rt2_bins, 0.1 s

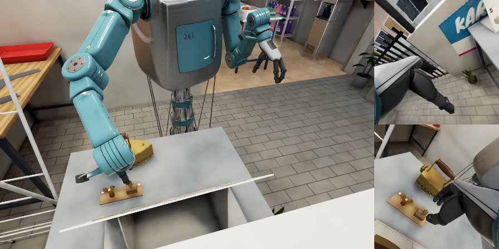R 364 -478 97, 3 0 -100, -92 39 -3, 38, tips 15 21 125, 21 74 125, 4 73 125. L 369 180 241, 0 0 -100, -100 0 0, 96, tips 15 12 123, 21 -106 124, 4 -106 125. Base. Camera 779 -547 618, -61 46 -65, 60 80 -1

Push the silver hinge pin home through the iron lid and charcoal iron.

0 129 128 125 129 129 128 155 128 128 128 128 128 128 128 128 128 128 128 128 128 128 128 0 128 128 128 128 128 128 128 128 128 128 128 128
